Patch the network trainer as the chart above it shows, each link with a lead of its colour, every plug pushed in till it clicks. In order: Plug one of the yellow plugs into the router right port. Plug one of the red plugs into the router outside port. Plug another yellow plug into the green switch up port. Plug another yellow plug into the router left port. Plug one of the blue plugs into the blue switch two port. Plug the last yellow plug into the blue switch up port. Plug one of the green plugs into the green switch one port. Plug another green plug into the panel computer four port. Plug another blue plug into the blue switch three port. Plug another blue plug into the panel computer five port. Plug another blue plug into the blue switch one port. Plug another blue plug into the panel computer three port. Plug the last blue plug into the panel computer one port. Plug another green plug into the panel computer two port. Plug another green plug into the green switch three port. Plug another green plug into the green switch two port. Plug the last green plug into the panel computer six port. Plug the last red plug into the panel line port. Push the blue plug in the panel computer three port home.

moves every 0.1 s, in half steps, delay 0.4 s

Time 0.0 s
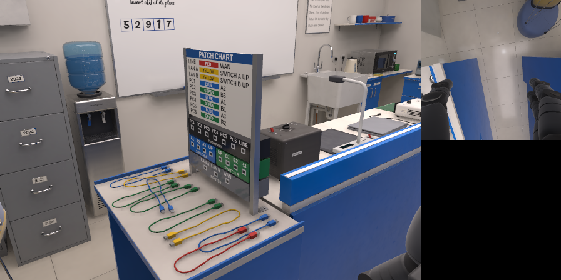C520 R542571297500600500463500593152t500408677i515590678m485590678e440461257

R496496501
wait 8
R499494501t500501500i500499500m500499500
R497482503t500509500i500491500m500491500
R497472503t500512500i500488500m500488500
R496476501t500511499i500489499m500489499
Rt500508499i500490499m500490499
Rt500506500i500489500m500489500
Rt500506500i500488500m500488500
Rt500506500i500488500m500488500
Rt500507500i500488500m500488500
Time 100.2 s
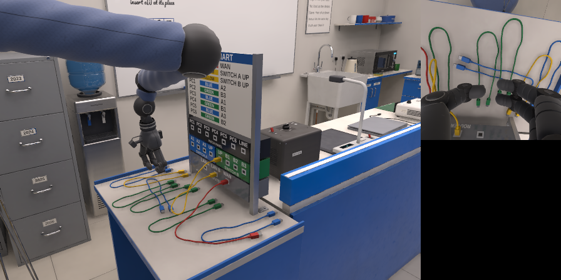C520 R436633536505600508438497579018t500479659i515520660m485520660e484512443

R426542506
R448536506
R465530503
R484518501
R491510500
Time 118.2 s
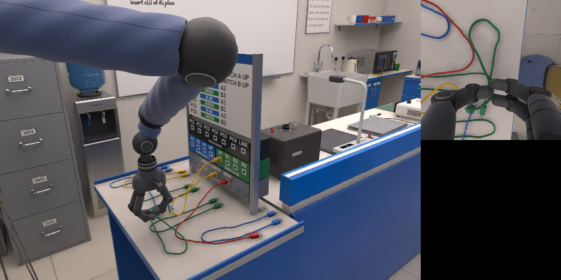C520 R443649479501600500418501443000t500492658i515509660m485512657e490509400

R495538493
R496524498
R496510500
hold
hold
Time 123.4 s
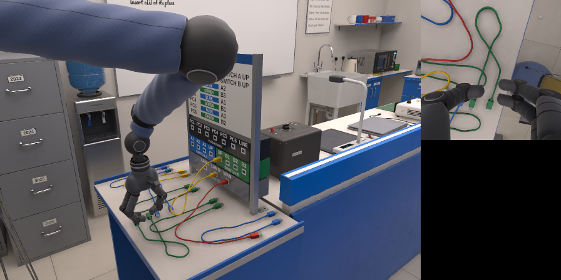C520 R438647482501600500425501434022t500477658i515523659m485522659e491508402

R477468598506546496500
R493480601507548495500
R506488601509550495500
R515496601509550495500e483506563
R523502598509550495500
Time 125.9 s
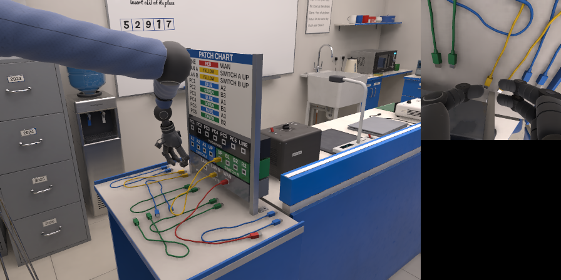C520 R457649584519597511433505574024t500476659i515523660m485522660e466522477

R498498499
hold
R496498498
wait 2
R492504498499502497500
R487514496499504497500
R482526496500508500500
R485534495500512500500
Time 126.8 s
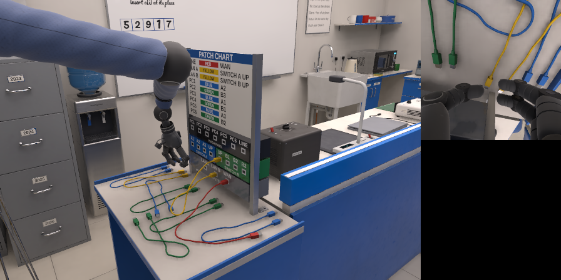C520 R457649583520597511433505574024t500476659i515523660m485522660e466522477

R487538496500510500500
R490538497501506498500
R492534498
R496526498
R500516500
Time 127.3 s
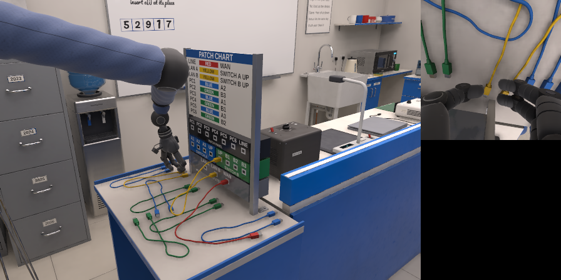C520 R454656582521597510438506578024t500476659i515523660m485522660e464527478

R498512499500502500500
R499506502500504500500
R505500504500508500500
R511498505500510500500
R513498506500512500500
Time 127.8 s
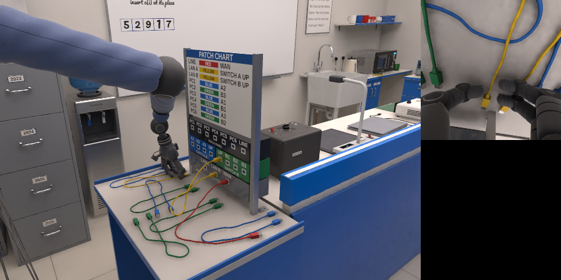C520 R453663582521597510440506580024t500476659i515523660m485522660e461532479

R512498508501514498500
R512498508501516498500
R512498508500514500500i500501501
R512498508498514499500e484502519
R510498507499512497500i500501502e486500520
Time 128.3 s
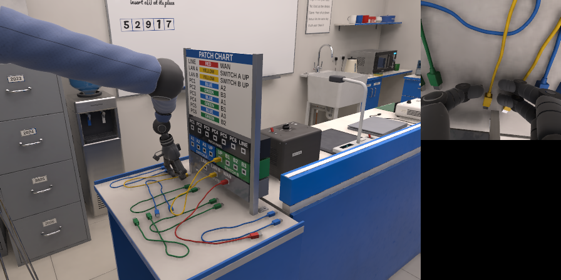C520 R456664583522597508447505585023t500476659i515522659m485522660e460534480

R508498506501510498500
hold
R500498500
hold
Ri500502501
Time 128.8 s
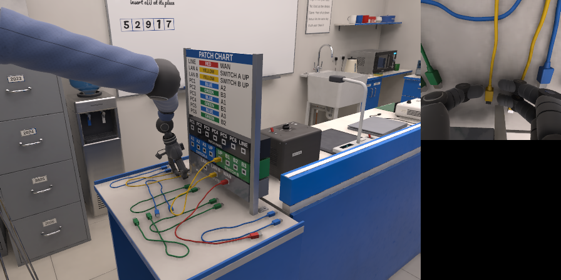C520 R459664585523597505458506591023t500476659i515522660m485522660e457534484

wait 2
Rt500505500i500495500m500495500
hold
R500500500t500505500i500495500m500495500
Rt500503500i500495500m500495500
Rt500503500i500495500m500496500
Rt500500499i500495500m500499500
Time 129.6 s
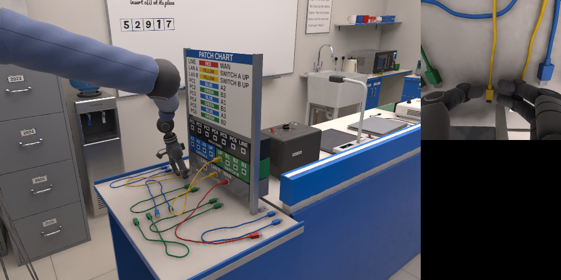C520 R460664585523597505459505591019t500479659i515520660m485520660e457534484

Rt500498500i500495500m500501500
Ri500495500
Rt500501500i500500499m500499500
Rt500506497i500497498m500496498
Rt500511495i500494496m500492497
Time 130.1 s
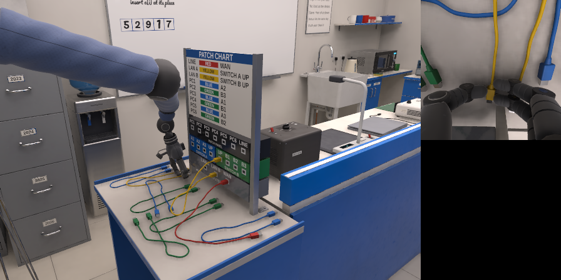C520 R460664585523597505459505591010t500482659i515513660m485516660e457534484

Rt500511494i500492496m500492496
R497500501t500510495m500491496
Rt500511494i500491495
hold
Rm500490495
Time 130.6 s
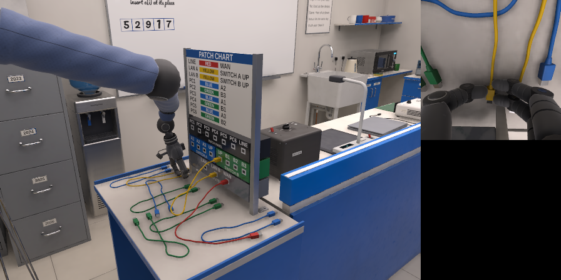C520 R460664585523597505459505591007t500483658i515511659m485515659e457535484

hold
R497498501
hold
R497500501
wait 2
R495492497t500516491i500487493m500486493
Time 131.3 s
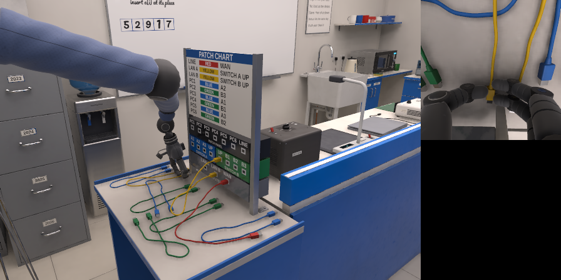C520 R460664585523597505459505591007t500484658i515511659m485515659e457535484

R490484493t500517490i500486492m500485493
R483472485t500518489i500485491m500484492
R475462479i500484491
R465456467m500483491
R453454455502498501500
R448454443504494502500t500518488
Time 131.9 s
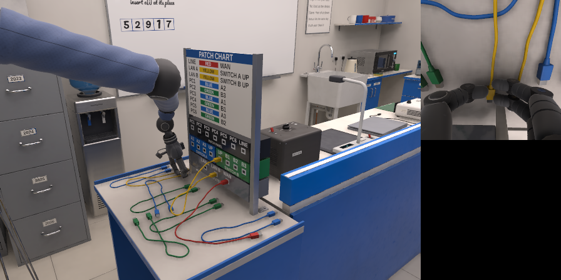C520 R459663585523597505459505591006t500484658i515511660m485515660e458534483

R444454433504492502500e541482444
R443456425506492501500e542476441
R452460421506492501500e545452444
R475466414505492503500e549448432
R505468420505490503500
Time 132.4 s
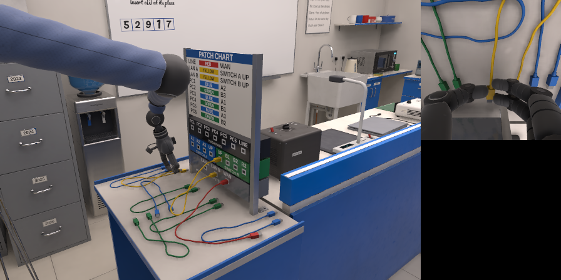C520 R450652575523597507457503590006t500484658i515511661m485515660e466530473

R548482443505490503500
R581494475505492503500e530506410
R597504503506494501500
R593510519506494501500
R583510527
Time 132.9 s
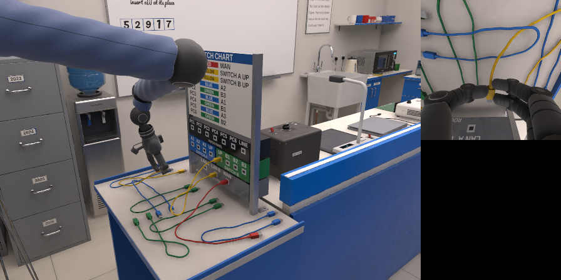C520 R442642554522596516450497587006t500484658i515511661m485515660e478520455

R569510527503498499500
R548508525
R533508518
R519504511
R510500507
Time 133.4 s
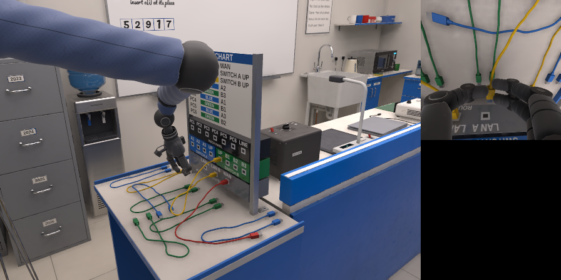C520 R465643554519596521445492583006t500484658i515511661m485515660e483521440

hold
R499498502
hold
hold
hold
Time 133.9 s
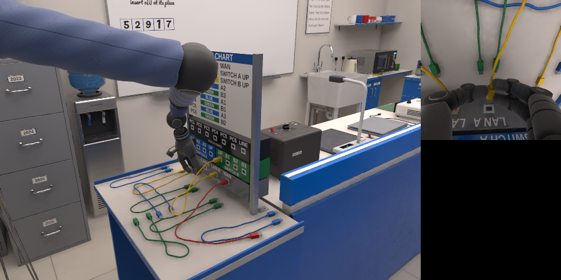C520 R474646558519596522445492583006t500484658i515511661m485515660e483522441

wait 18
R501494503499498502500
R505492504e501494503
R508490506501498503500e502492501
R510490507501498503500
R512492508501498503500
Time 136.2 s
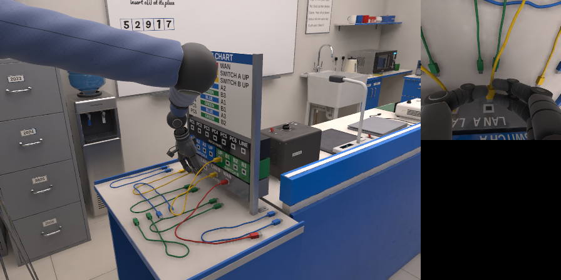C520 R475646558520595522445492583006t500484658i515511661m485515660e483522441

R507494508
R506498505
R505500504
R504502506
R504502506
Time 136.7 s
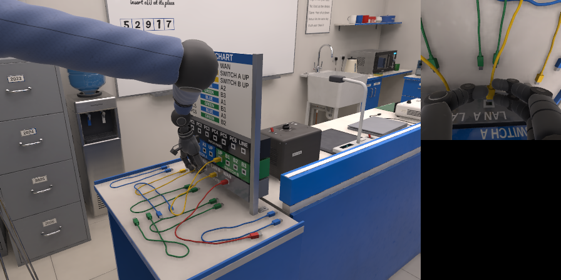C520 R477644560517596523443490582006t500484658i515511661m485515660e483520441

R503498504
R503496504
R503498504
hold
hold
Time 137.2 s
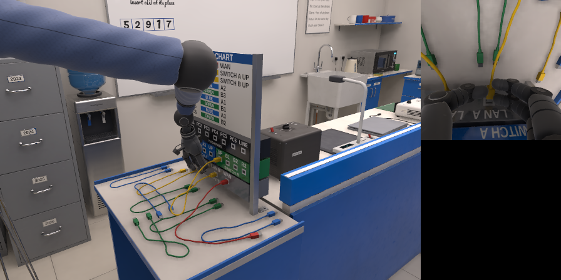C520 R479645561517596523443490582006t500484658i515511661m485515660e483521442

R499496502497500505500
R499494502493500510500
R505494504
R509496509
R513496511
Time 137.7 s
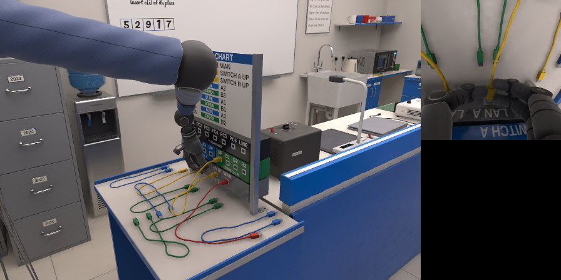C520 R480645561517596523443490582006t500484658i515511661m485515660e483521442

R513496511
R514498511
R514498511
R513496511500502500500
hold
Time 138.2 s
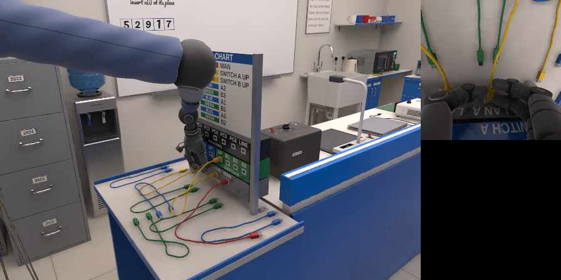C520 R481644562512597520444490582006t500484658i515511661m485515660e482520444

hold
hold
R513496511
R516496512
hold
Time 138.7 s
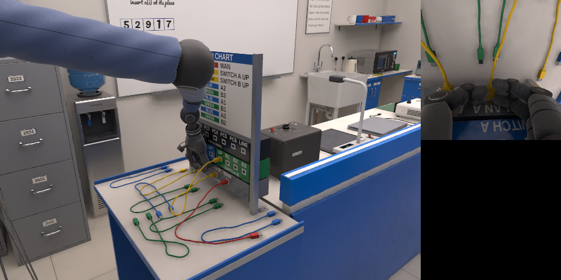C520 R482644563512597520444490582006t500484658i515511661m485515660e482520445

R514496511
R507496508
R501496503
R496498500
R492498498e501494503
R496496500e500496504
R499496502
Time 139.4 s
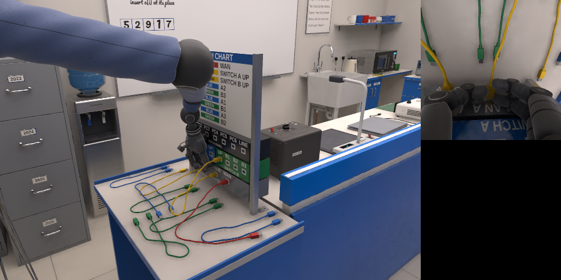C520 R482644563512597520444490582006t500484658i515511661m485515660e482520445

R501498503
hold
hold
hold
hold
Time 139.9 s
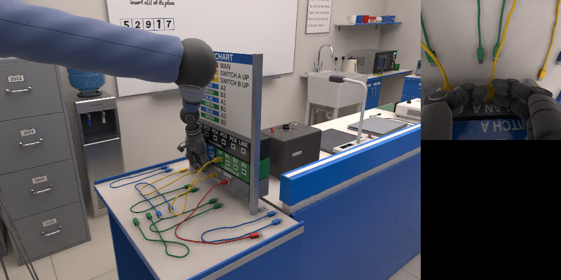C520 R482644563512597520444490582006t500484658i515511661m485515660e482520445

hold
hold
hold
hold
hold
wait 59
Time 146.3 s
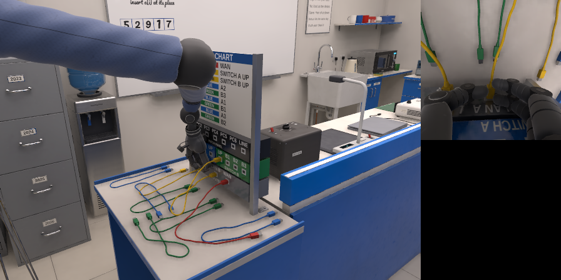C520 R482644563512597520444490582006t500484658i515511662m485515660e482520445

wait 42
R497498501
hold
hold
hold
R497496501
hold
hold
hold
hold
hold
hold
hold
Rt500519488i500483489m500483491
Rt500515491i500487491m500486493
Rt500505496i500498495m500496496
Rt500494501i500509498m500505499
Rt500491502i500511499m500508500
Rt500491502i500511501m500509501
Rt500495500i500506501m500507501
Rt500499499i500502500m500505500
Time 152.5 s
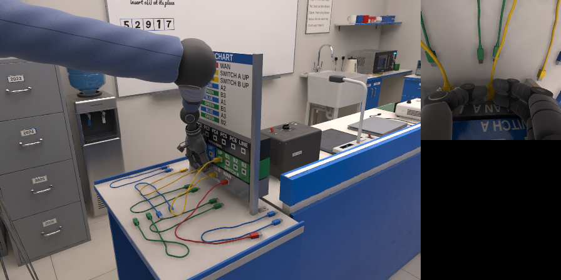C520 R482644563512597520444490582007t500484658i515512660m485515660e482520445

Rt500501499m500504500
hold
Rm500502501
R496496498m500501501
R493494496m500500501
R483488489m500499501
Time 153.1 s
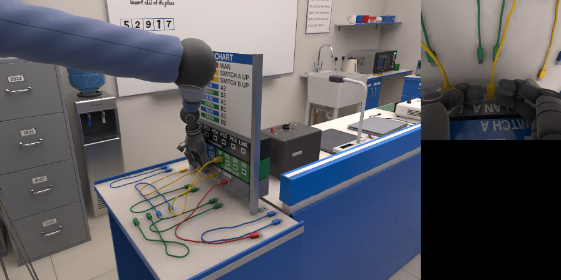C520 R482644563512597520444490582025t500476659i515523660m485524660e482520445

R471482481m500498500
R458478468499508502500m500498500
R447476454496518503500
R441480447493534505500e503500488
R439484443490548506500
R441490442490556506500e497500512
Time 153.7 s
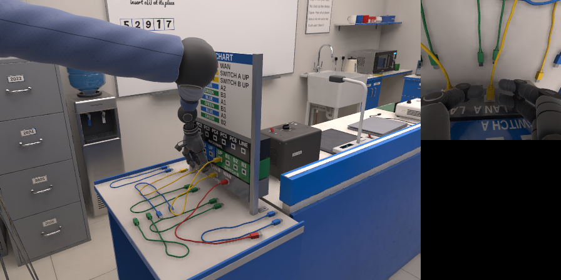C520 R479642561512597520444490582025t500476658i515523660m485524661e483519443

R445494444488560505500e498472526
R450496447488560503500e500444542
R450498447488560503500e496432554
R449502444488562501500e493440550
R450504442487562498500e489444555
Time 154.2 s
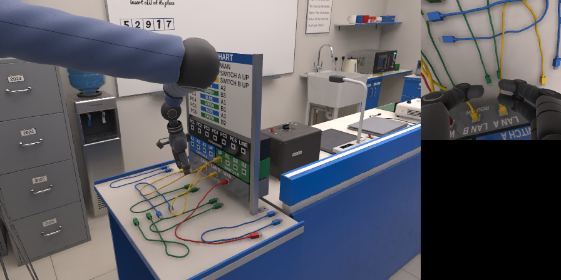C520 R465638546513598511475492597024t500476658i515523660m485523661e484519439

R451510441488560497500e487472545
R449514440489558495500e487478540
R452520439489550495500e488490534
R457524446492538494500e490514520
R465528458495524497500e494532504
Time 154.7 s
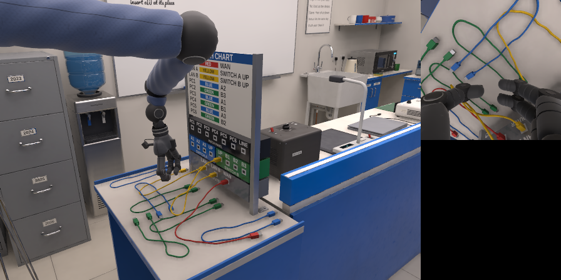C520 R452639531514599494531501595024t500476658i515523660m485523661e483503451

R476528473496510498500e496530498
R487522485e498520499
R492514494
R496504500500500500500
R497500501
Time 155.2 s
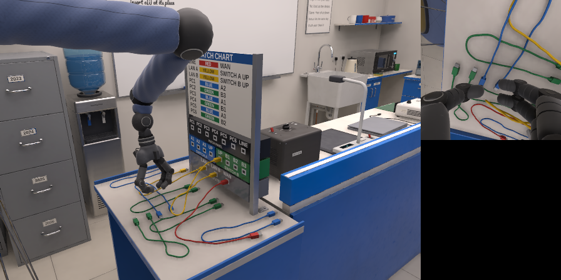C520 R441645516514597482565505576024t500476658i515523660m485523661e481503457

hold
hold
R497506501498504499500
R496516500496508500500
R495526502493514501500
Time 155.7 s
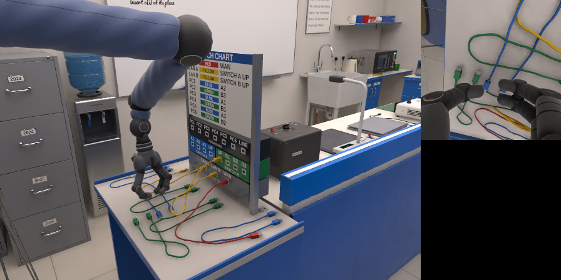C520 R439649514514597481566505575024t500476658i515523660m485523661e480506457

R495532502493518501500
R496536500493518501500
R498536499494514499500
R497532501e489522514
R497526501
R497518501
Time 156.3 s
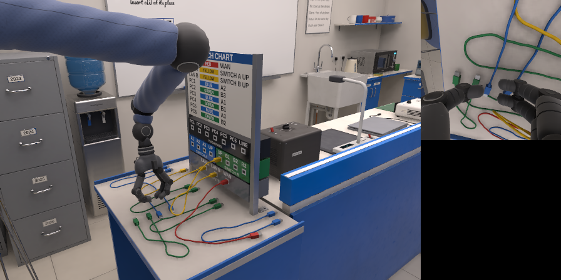C520 R439654514511596476573509568024t500476658i515523660m485523661e478512460

R498512499
R501504494
R503500488
R505500485
R509500482
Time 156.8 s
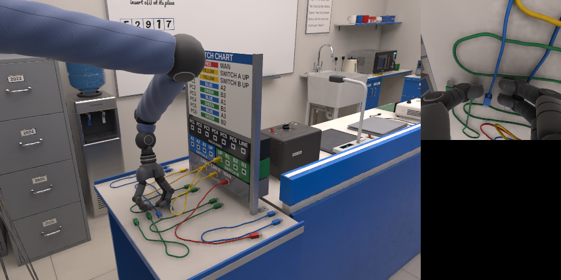C520 R439663514509596472577511563024t500476658i515523660m485523661e475518463

R510498480
R509498482m500499499
R508500484
R504500487i500501501
R502498492
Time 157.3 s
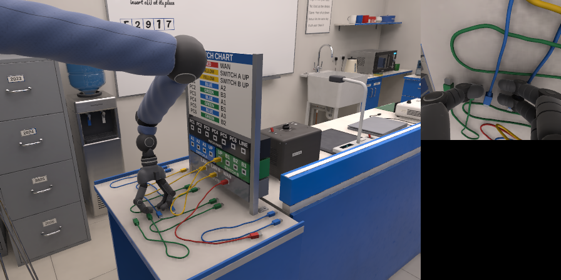C520 R440663511510596473577510563024t500476658i515522659m485523661e477518460

hold
R498500499
hold
Ri500501501
Rm500500501
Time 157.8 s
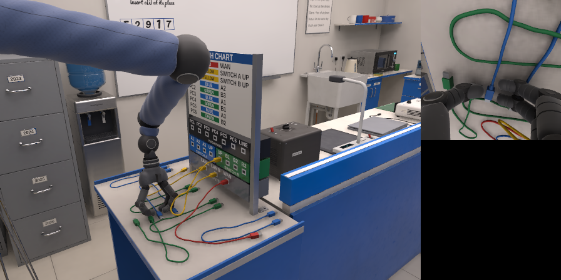C520 R443663507510596473577510563023t500476658i515522660m485522660e479517456

Rt500504500i500496501m500496501
R499500497t500505500
R500500496i500495500m500495500
Rt500503500i500495500m500495500
Rt500503500i500495500m500495500
Rt500503500i500495500m500495500
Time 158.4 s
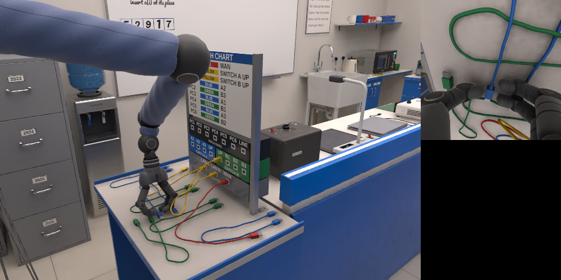C520 R443663507510596473577510563020t500478658i515521660m485521660e479517456

Rt500503500i500495500m500495500
Rt500498500i500495500m500500499
Ri500494500
Ri500494499m500500499
Ri500494500
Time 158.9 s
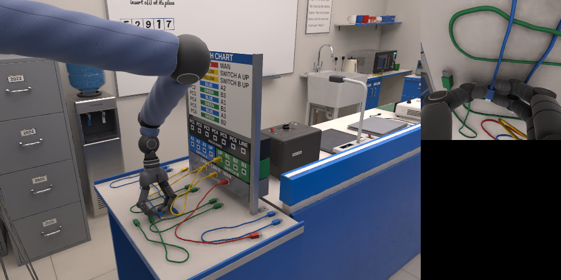C520 R443663507510596473577510563009t500483659i515514660m485514661e479517455

Rt500504498i500498498m500498499
Rt500505498i500498498
Rt500505498
Rt500505498i500497498m500497499
Rt500505498
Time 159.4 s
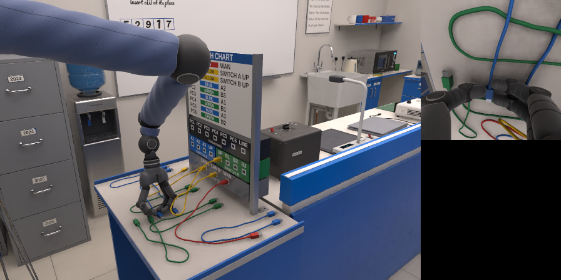C520 R443663507509596473577510563008t500480659i515509661m485514660e479517455

hold
hold
Rt500506497i500495497m500496498
hold
hold
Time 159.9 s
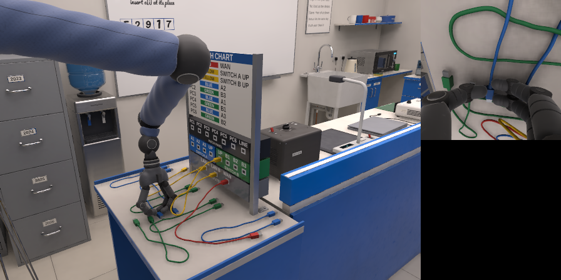C520 R443663507509596473577510563007t500482658i515510660m485514659e479517455

R496492498t500507497i500494497m500494498
R495486497
R487486494t500508497i500493496m500493497
R481490489t500509496i500492495
R480496486m500492496
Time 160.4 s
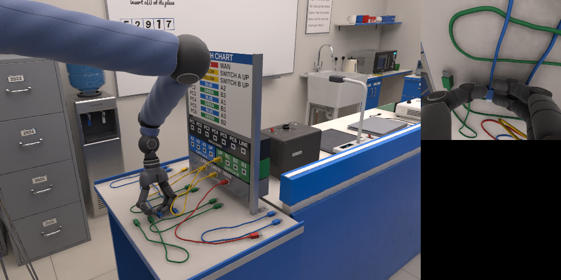C520 R443663507509596473577510563007t500482658i515510660m485514660e479517455

R481502489
R487508494
R495510497
hold
Rt500510496i500490495m500491495
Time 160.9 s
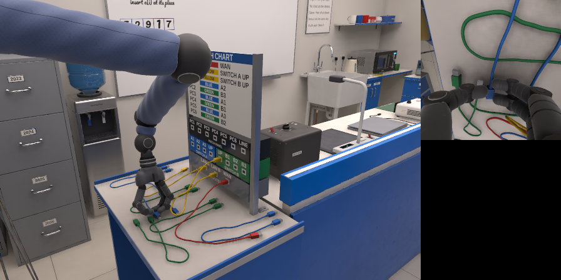C520 R440662504510596473577510563006t500483658i515510661m485514661e479517454

Rt500511495i500489494m500489494
hold
Rt500512494i500488493
hold
hold
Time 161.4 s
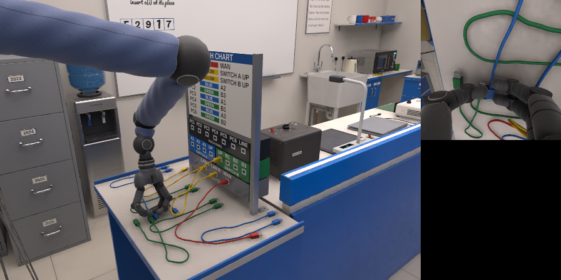C520 R439663504509596472577511563006t500484657i515511661m485515661e479518454

hold
R497498501
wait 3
R497498501
hold
hold
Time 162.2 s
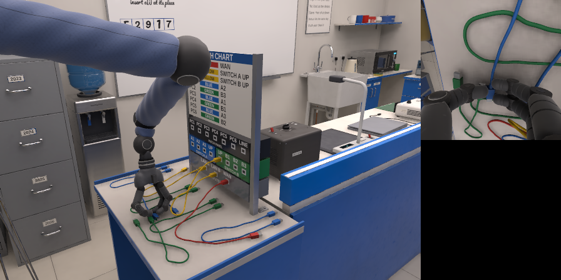C520 R439663504509596472577511563006t500484658i515511661m485515661e479518454

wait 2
Rt500508496i500493495m500492495
Rt500500499i500503498m500500498
Rt500493501i500511499m500507499
Rt500492501i500512499m500508499
Rt500492502
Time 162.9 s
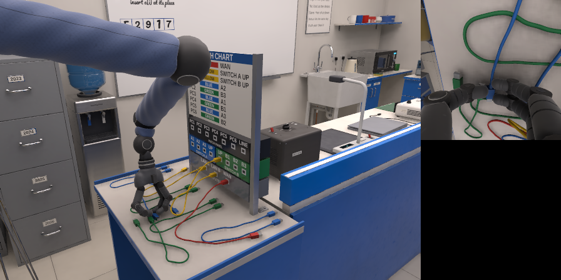C520 R439663504509596472577511563006t500484658i515510661m485515661e479518454

Rt500494501i500504500
hold
hold
hold
hold
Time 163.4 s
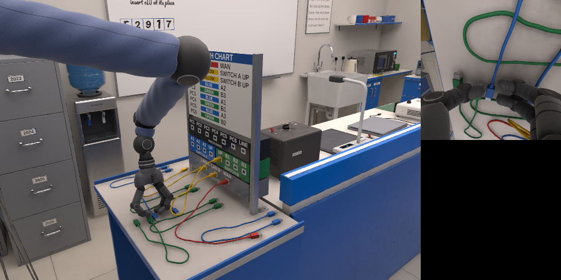C520 R439663504509596472577511563022t500477658i515522660m485522660e479518454

Rt500500501
hold
hold
Rt500501500
R498498499
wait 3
